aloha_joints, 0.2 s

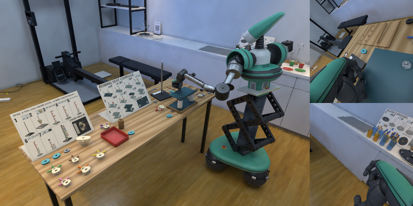R joints 114 78 -116 116 -134 63 -72, 546 -362 170, 27 22 -94, 64 -77 1, 34, tips 16 13 110, 15 80 110, 6 44 74, -10 40 66, -21 39 60. L joints -37 47 57 109 84 -70 -34, 334 533 124, -2 0 -100, -97 26 2, 1, tips 17 -35 105, 21 -58 107, 6 -43 71, -9 -40 63, -21 -39 57. Torso joints 212. Base. Camera -1009 1512 940, 76 -43 -49, -49 -87 1
[-0.646, 0.827, 0.997, 1.911, 1.461, -1.228, -0.587, 0.01, 0.017, -0.035, 0.105, 0.021, -0.058, 0.107, 0.006, -0.043, 0.071, -0.009, -0.040, 0.063, -0.021, -0.039, 0.057, 1.986, 1.369, -2.025, 2.017, -2.342, 1.099, -1.248, 0.35, 0.016, 0.013, 0.110, 0.015, 0.080, 0.110, 0.006, 0.044, 0.074, -0.010, 0.040, 0.066, -0.021, 0.039, 0.060, 0.212, 0.000, 0.000, 0.000]

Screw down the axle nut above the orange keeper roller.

[-0.580, 0.950, 0.936, 1.727, 1.689, -1.388, -1.038, 0.00, 0.017, -0.039, 0.103, 0.020, -0.054, 0.104, 0.006, -0.043, 0.071, -0.009, -0.040, 0.063, -0.021, -0.039, 0.056, 1.985, 1.368, -2.025, 2.017, -2.341, 1.099, -1.248, 0.35, 0.016, 0.013, 0.110, 0.015, 0.080, 0.110, 0.006, 0.044, 0.075, -0.010, 0.040, 0.065, -0.021, 0.039, 0.059, 0.212, 0.000, 0.000, 0.000]
